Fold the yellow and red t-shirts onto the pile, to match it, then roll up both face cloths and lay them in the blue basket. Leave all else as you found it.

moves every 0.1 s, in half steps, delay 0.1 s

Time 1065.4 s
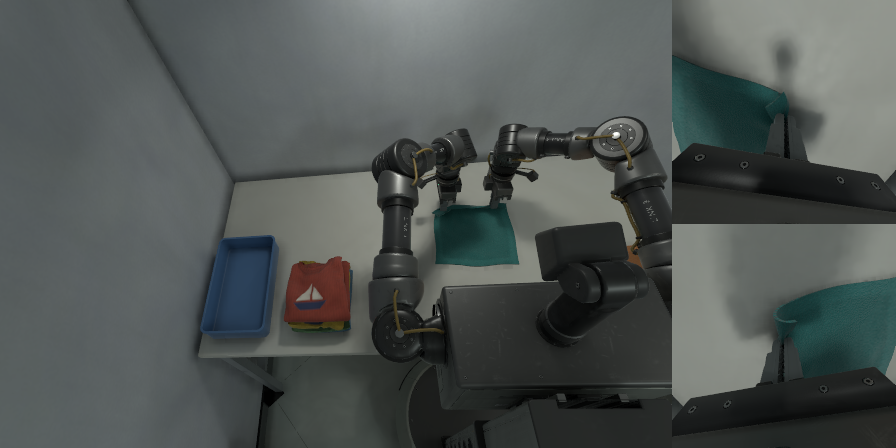C556 R595762429500599489497489401004e634664394 L555762430500599489503511599003e515665395

R500514518506500501500 L500514518506500501500
R500506510
L501502504
hold
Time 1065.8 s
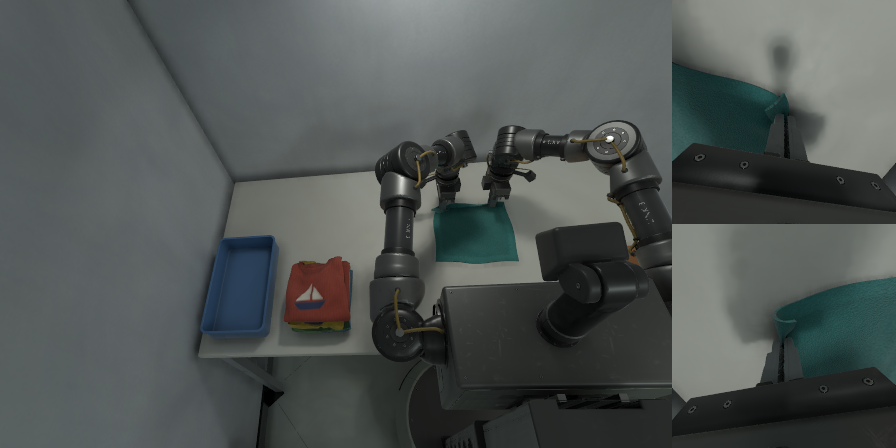C556 R595764432500600493497493400004e633667394 L555764433499600493503507600003e517668395

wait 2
R500494500514500499500 L498494498514500499500
R500488500529500500500 L498488498528500496500
R499484496537500500500 L497484496536500495500
R500488492537500500500 L498486492536500496500
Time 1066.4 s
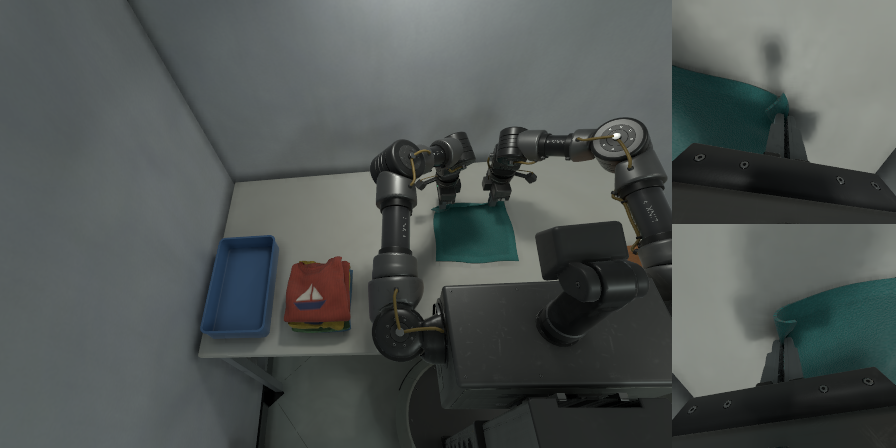C556 R595764432500600501497501400004e636665394 L555764433500600501503499600003e512666395

R500490492537500502500 L500492492538500496500
R500494492539498502500 L500494490540500496500
R499494488541498502500 L499494488540500494500
R499496486541498502500 L499494486540502496500e491490498
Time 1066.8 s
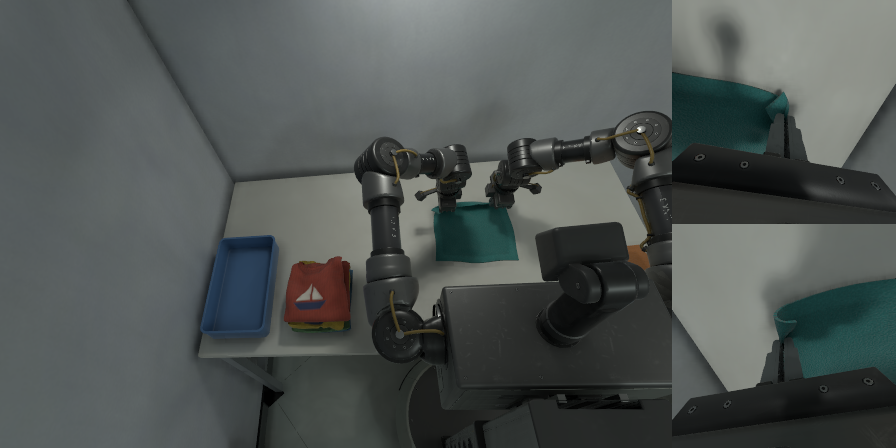C556 R595761431498596527497527404004e644661393 L555762432503596527503473596003e504662394

R501498485539500502500 L497498486540502496500e504496499
R501502487537500502500 L499502486538502496500
R501508487537498500500 L499508486536502496500
R499510488535498501500 L499510488534502497500e522532508
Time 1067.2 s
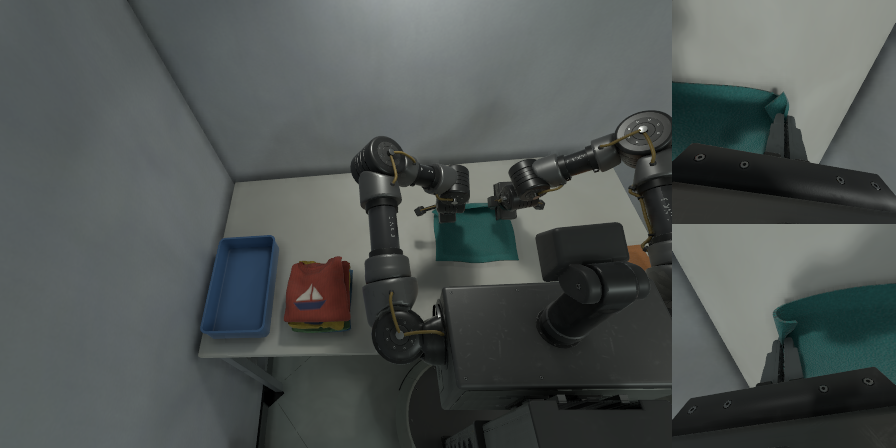C556 R595761428497586552497551414004e644661393 L555761429507586551502448586003e503661394

R499510488531500500500e467536509 L498510488530500498500e522540510
R500508490524500499500e471540508 L498508490524500499500e520538508
R500508492522500499500 L498508492522500499500
R501508494520500500500 L501508494520500500500
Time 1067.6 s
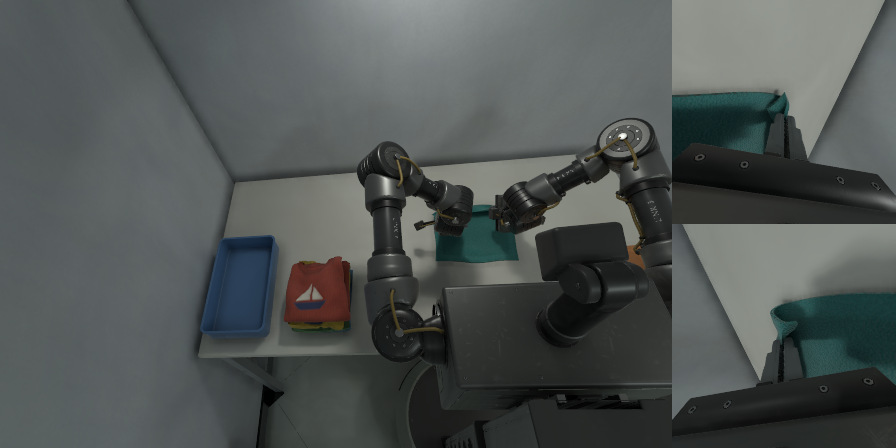C556 R594763425496573568498568427004e638668394 L554763426509573568502432573003e507668396

hold
R500502498506500499500 L500502498
hold
L500500500500500500500
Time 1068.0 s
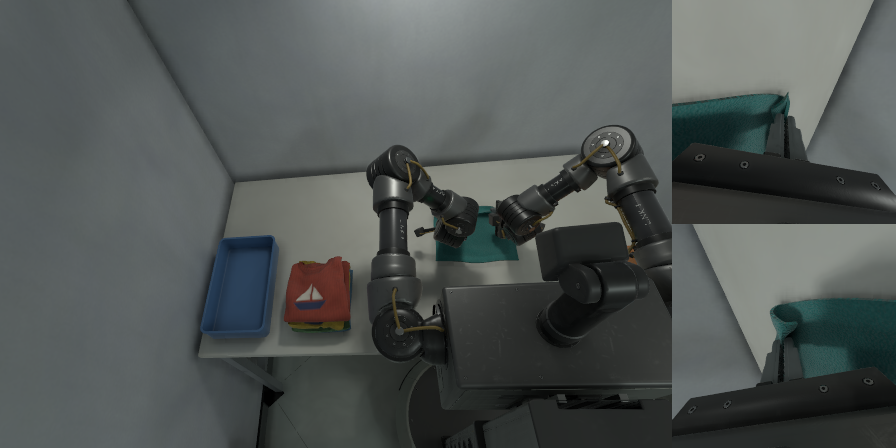C556 R594764424496567574498574433004e633671395 L555764425509567574502426567003e512671396

L500500500
hold
R502500498 L499500496
R501500494498498500500 L498500490
R500500492498498500510 L499502488502500500510
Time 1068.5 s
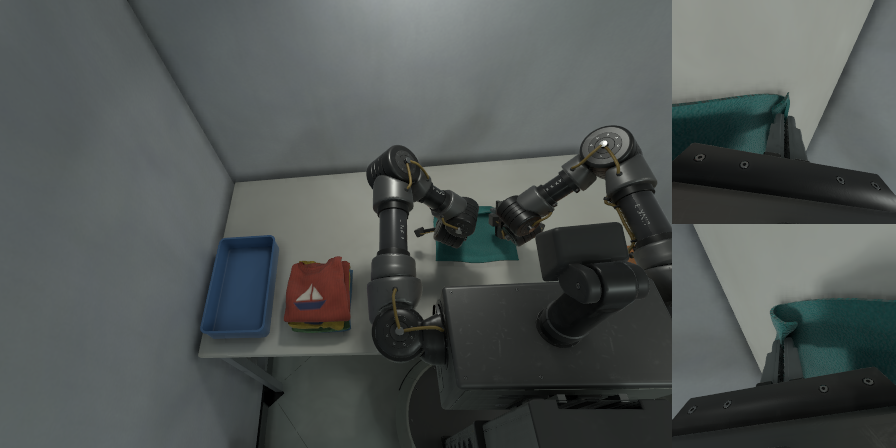C556 R594764424496566575498575433004e632671395 L555764425509567574502426567003e512671396

R501500494500500500505 L500502490502500502506
R501500496500500500506 L501500494500500502513
R499500496500500500500 L499498494
R499498488500500500509 L498498490500500500509
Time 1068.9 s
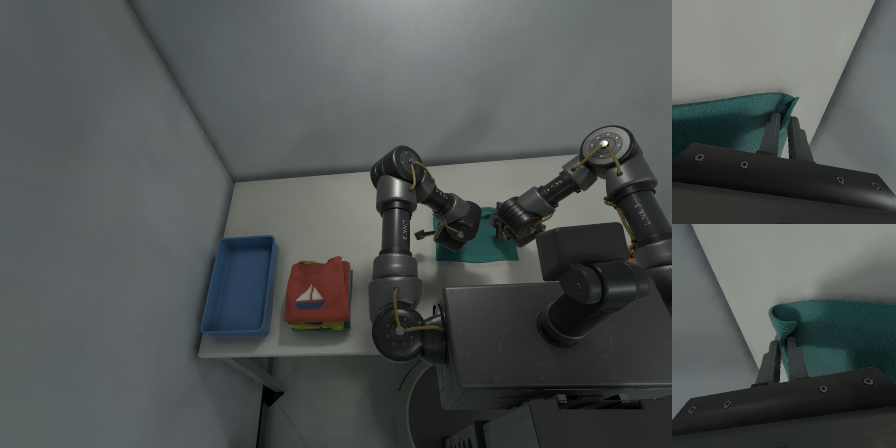C556 R595764423495567574498574433008e632671395 L555764423509566574502425567008e514672396

R499498476 L500498480
R499496465e456488495 L500496471
R499494465e436478489 L500494469e545486492
R501490473494502499507e465464489 L497490478494500501507e517472494
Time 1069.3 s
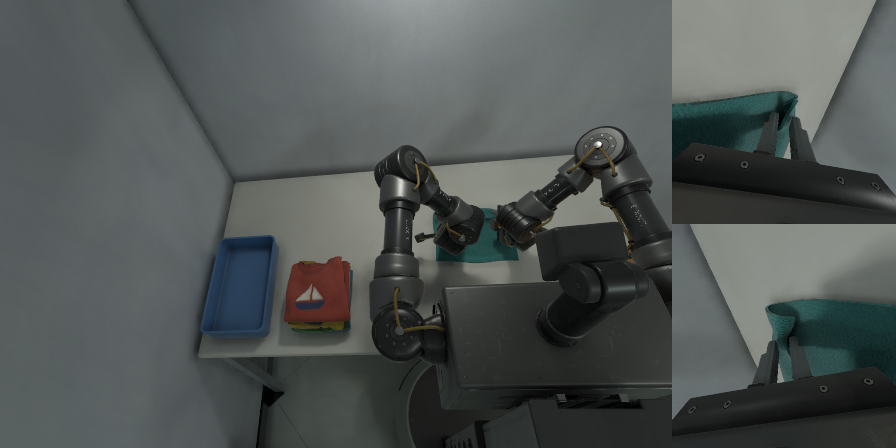C556 R595764419495567574498574433017e628671395 L554764420509567574502425567017e517671396

R501484485479502498500e531454493 L498484488480498502500e465458497
R502476500469502498506 L498476500468498503506
R499472506463502500500 L501472506464498504500
R498474511463500500505 L502474510464500504505
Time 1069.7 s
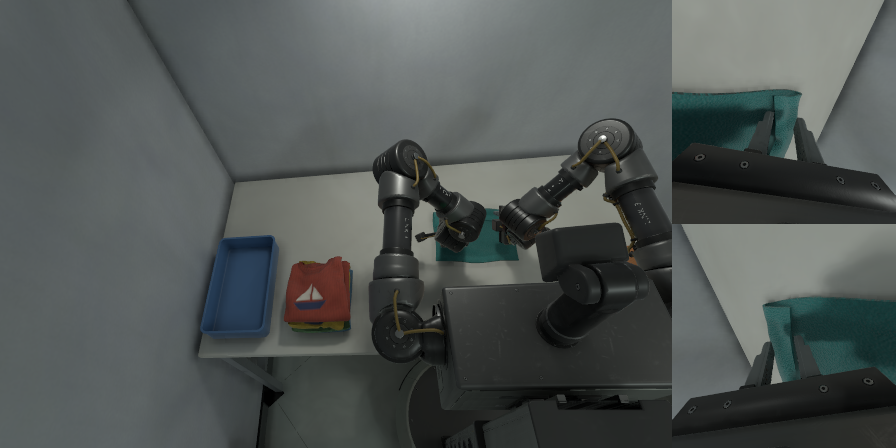C556 R595761415496575566498566425029e630662393 L554761417508574566502433575030e513664395

R499478513463500500500 L502480512464500504500
R499484516463500500505 L501486516462498502505
R500488520463502500500 L502488520464498504500
R499492525463502500505 L501490524464498504505
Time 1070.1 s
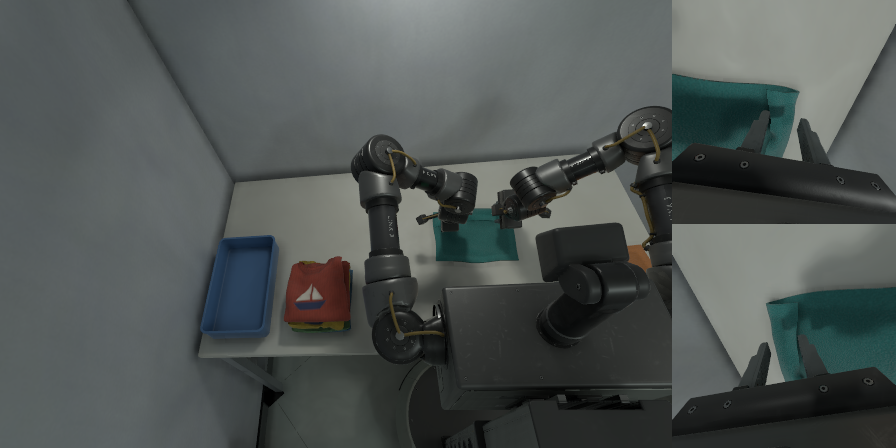C556 R595757418497589545498545411039e644657392 L554757419505589546503454589040e502659394

R501492524463502498500e504496499 L501492524462500504500
R501494522463500498505e490502502 L501494522462500504505
R500496518463500498500e482506504 L500496518464500504500
R501500514463500500500e477510505 L499500515464498504500
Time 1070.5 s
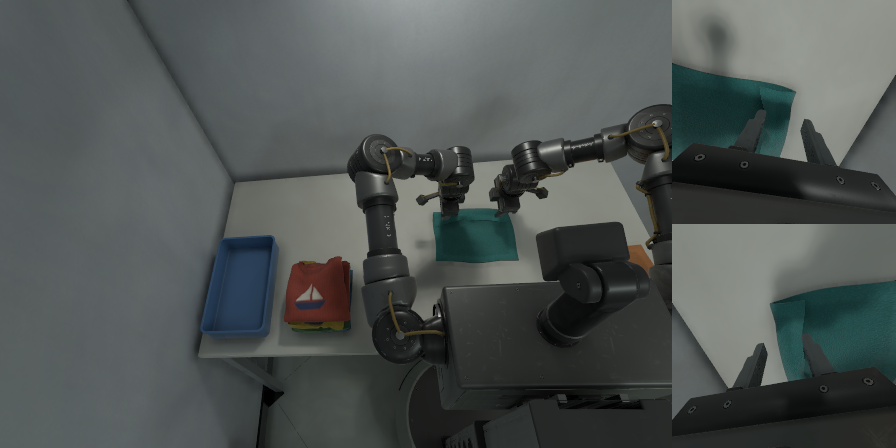C556 R595755423499598522498522402049e646656391 L555755424503598522503478597050e501659394

R502500512465502499500 L501500512466498503500
R502500508467502499504 L502502508466500503504
R499502504467500499500 L501502504468500503500
R498502502476500501500 L500502502474500501500
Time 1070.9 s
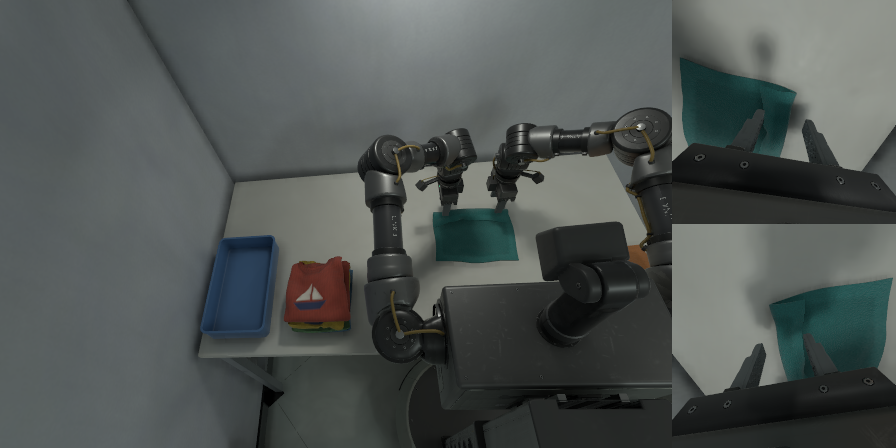C556 R595755425500600500497500400054e640659392 L555755426501600501503499600054e508661394

R500502502486500501500
L500500500
hold
hold
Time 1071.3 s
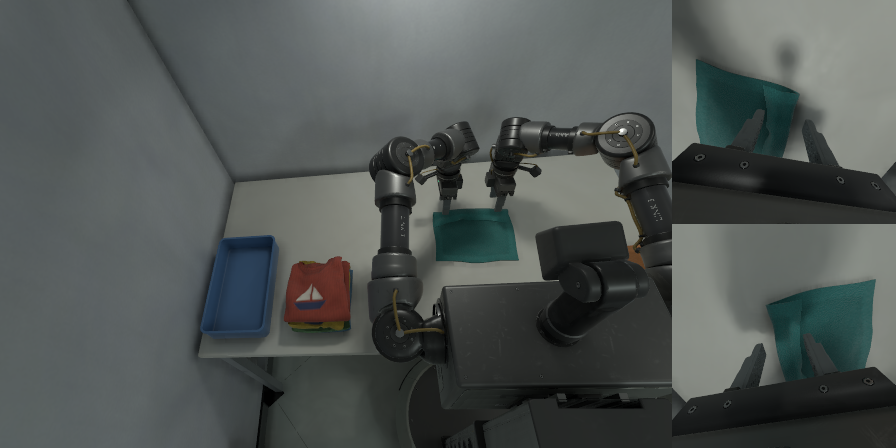C556 R595755426499599485497485401053e635661393 L555755427500599486503514599054e513663395

R502520500500500500497 L507520503500500500497
R504538501 L513538505498500500500
R507546503 L515546505496500501497
R505538503500500498497 L511538504
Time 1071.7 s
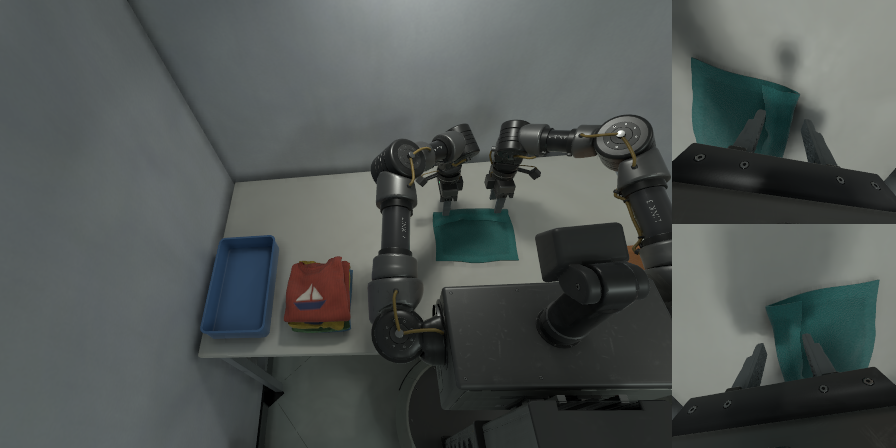C556 R595759426499599485497485401051e635664394 L556759427500599486503514599051e515666395

R502532500 L506532499498500500497
R499524496500500500497 L502524498
R499520496 L500520498500500500497
R502518498500500500497 L500518498
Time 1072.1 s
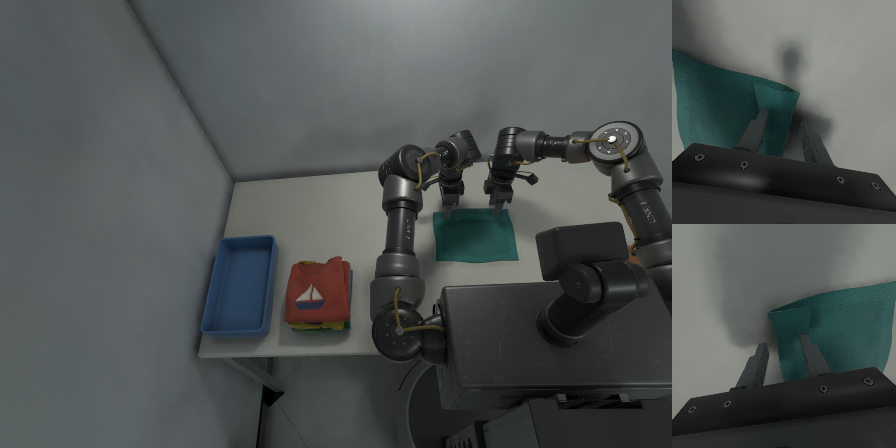C556 R596765426500599485497485401044e634669395 L557766427500599484503516599045e519672396

R500514500 L500514500500500500497
R500512500500500500497 L500512498
R500508498 L500508498500500500497
R501504496500500500497 L499504496e498496500
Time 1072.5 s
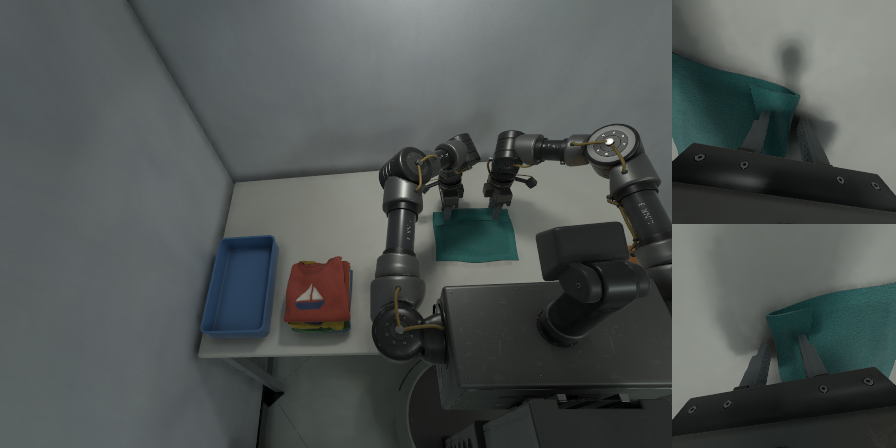C556 R596769426500599485497485401039e634671395 L557769427500599484503516599039e519674396

R501504494498500500500 L499504494498500500497e500496500
R499504494496500501497 L501504494496500501500
R499504494494500499500 L501502494494500501497
R499504494494500499497 L500504492494500501500
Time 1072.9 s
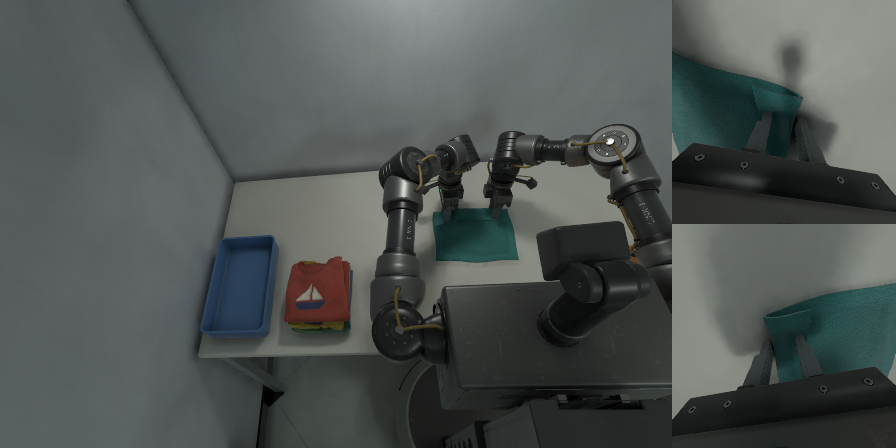C556 R596769425499599484497484401033e634671395 L557769427499599484503516599033e519673396

R500504492492500500500 L501504494492500500497
R500504492490500500497 L501504494492500500500
L501504494492500500497
R499504494494500499497 L501504494492500500500
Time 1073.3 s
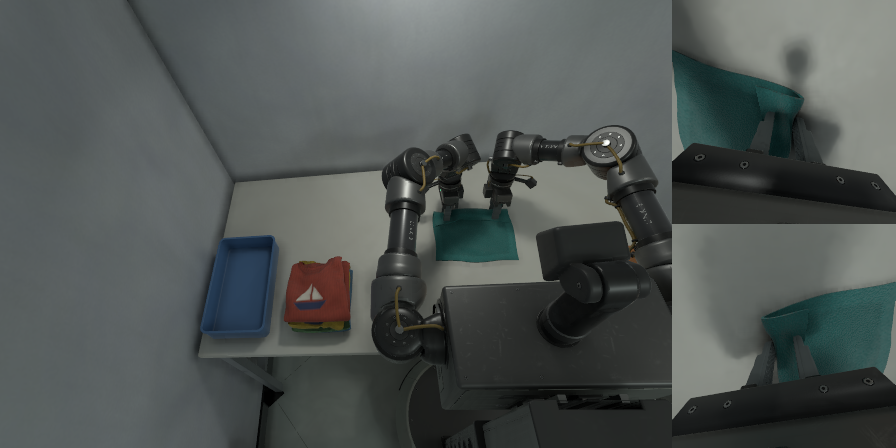C556 R596769424500598480497480402027e633672395 L557769426499598479503521598027e521674396

L499504496494500501497
R499504496496500501497
L499504496500500500497
R500504498498500500497
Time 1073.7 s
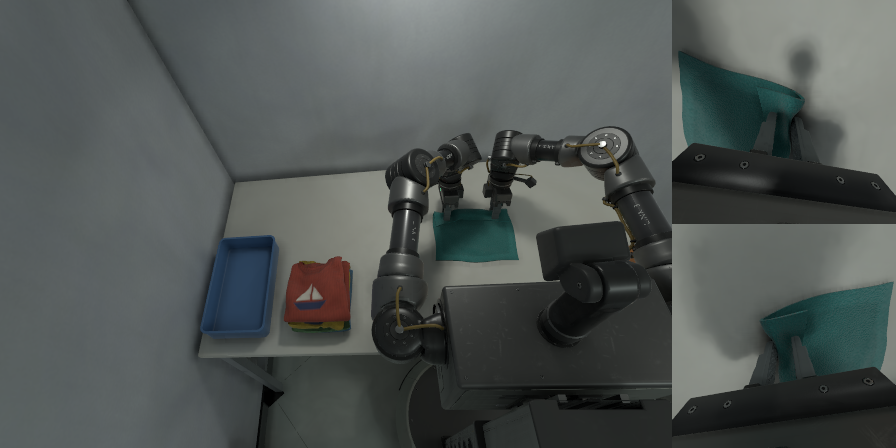C556 R596769424500597477497477403022e631672395 L557768426499597476503524597022e523675395

L500504498500500500497
R500504498500500500497
L500504500498500500497
R500504498498500500497
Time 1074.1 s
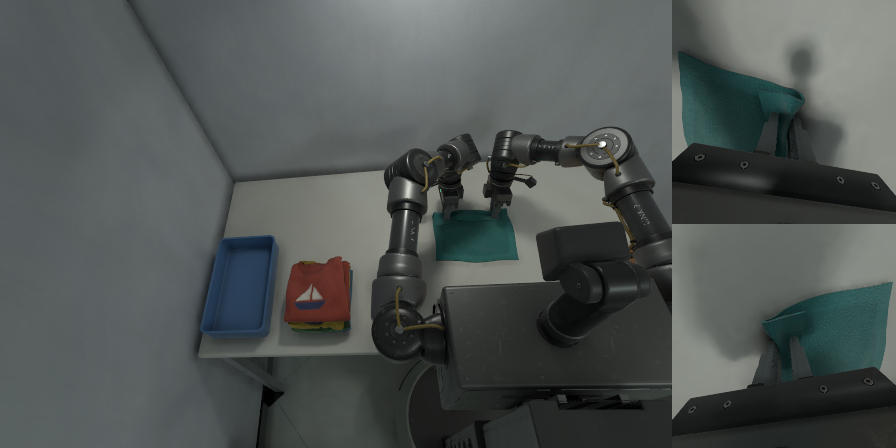C556 R596769424499597477497477403017e632672395 L557769425499597477503523597017e522675396

L500502500500500500497
R500504500500500500497
L500504500500500500497
R500502500500500500497
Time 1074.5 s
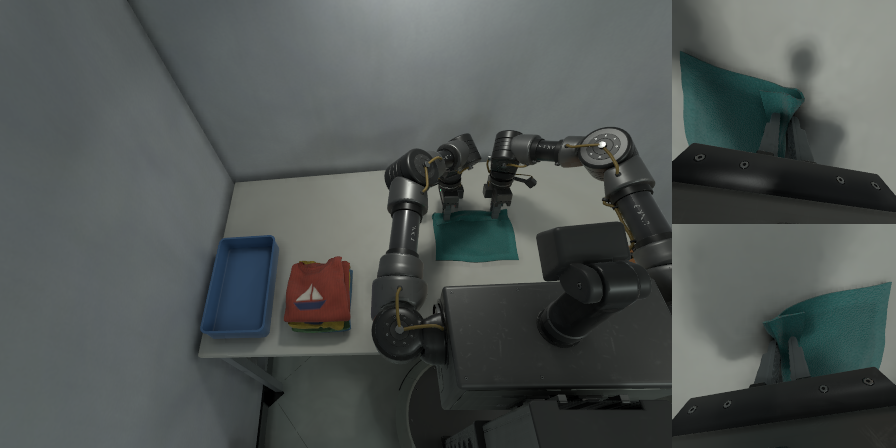C556 R596769423499597477497477403014e632672395 L557769425500597476503524597013e522675396

L500504500500500502497
R500504502500500500497
hold
R500504502500500500497
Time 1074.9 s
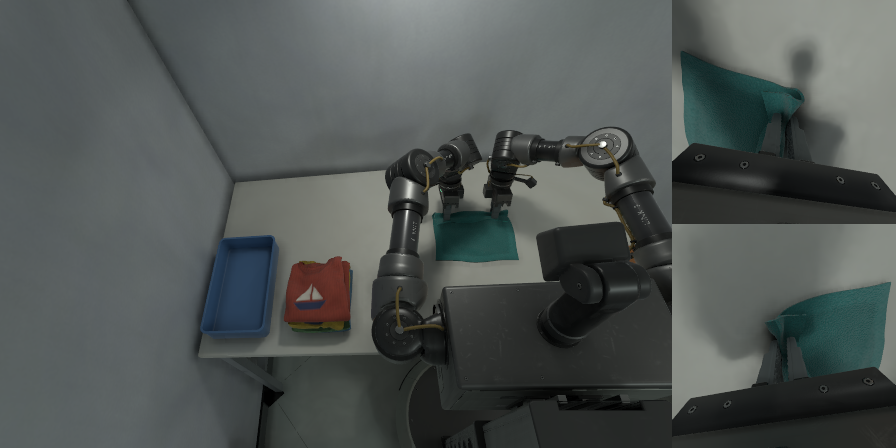C556 R596769423499597477497477403010e632672395 L557768425499597476502524597010e523675395

L498506502500500500497
hold
hold
hold
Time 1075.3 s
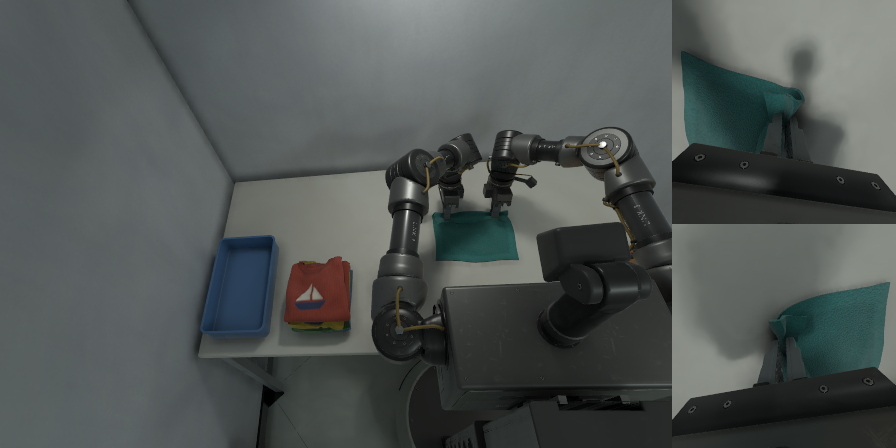C556 R596768423499597476497476403008e632672395 L557768425499597476502524597008e523675395

hold
R501502504510500498500 L498502500510500500500
R501496504518500498500 L498498500520502500500
R501492504524500499500 L498494500526502499500
R501490504527498501500 L500494500526500499500
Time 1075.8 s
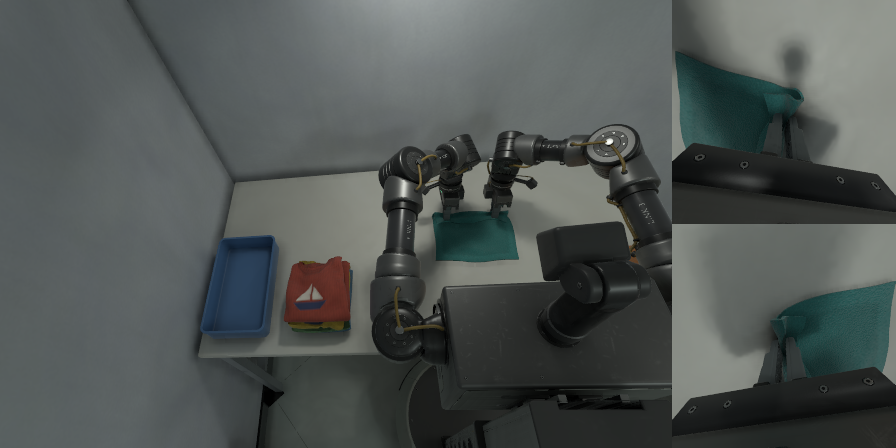C556 R596768423500599484497484401008e634671395 L557768425499599484503516599007e519673396

R500488502533498499497e542472493 L500490500532500497500
R500486500537500500500e539468492 L500488500538500496497
R500484498541500502500e535468491 L499484496542500495500
R499484496542500503500 L501484494542500493500e466472495
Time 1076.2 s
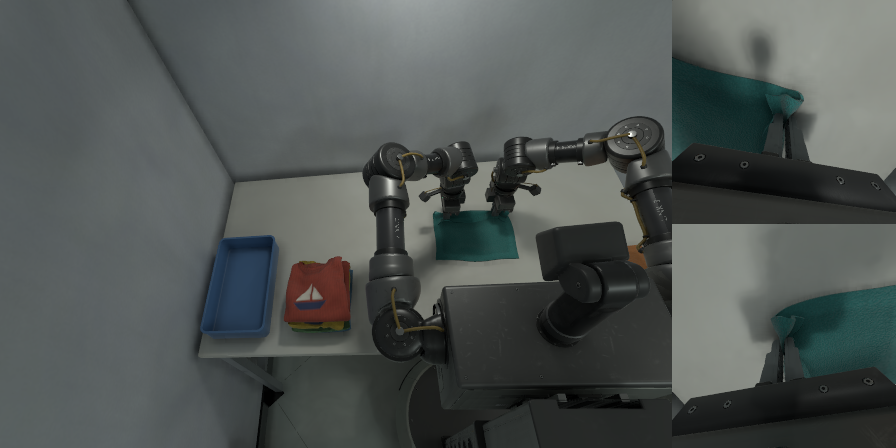C556 R596766424500600506497506400005e642666394 L557766425501600506503494600006e509669396

R500490492542498503500 L501488494540502494500
R501492494542498503500 L501492494540502494500
R501494494542498503507 L499494494542502495500
R501494494539500502500 L498494492540502496507
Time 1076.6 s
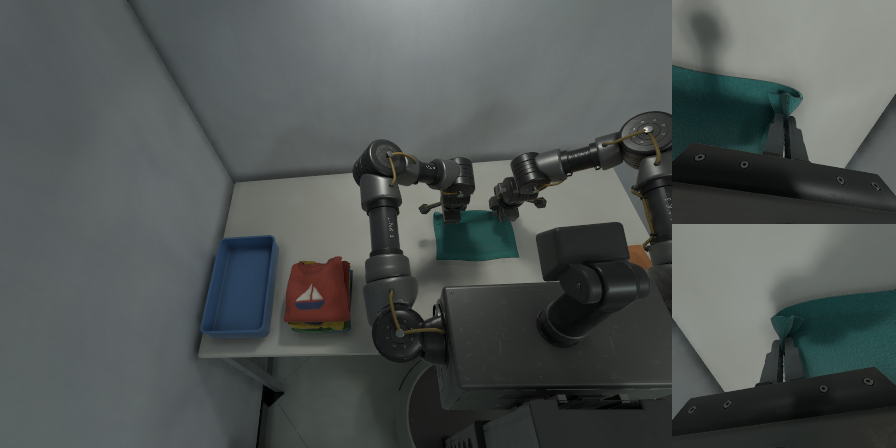C556 R596763422497594534498534406005e646662393 L557763423505594533503467594004e503665395

R500498492537498502500 L498496492538502496500
R500500492535498501500 L498500492536502496500
R501504494535498501500 L499504494534502497500
R501506494535500501500 L499506494534502497500
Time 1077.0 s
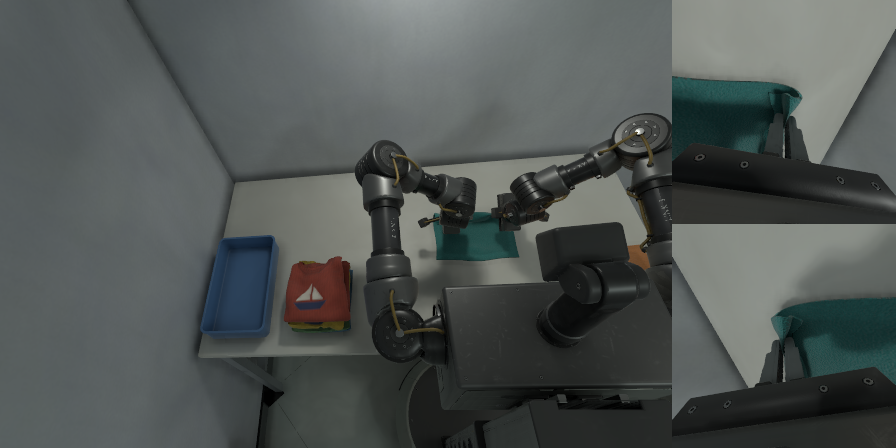C556 R596763421495583556498556417005e644663393 L557763422508582556503444583005e505666395

R500508492535498501500 L498508492534500497500
R500508490533498501500 L500510490532500497500e571526499
R501506494522498499500 L501506494522500497500e559518498
R500502498510500500500 L500502498510500500500
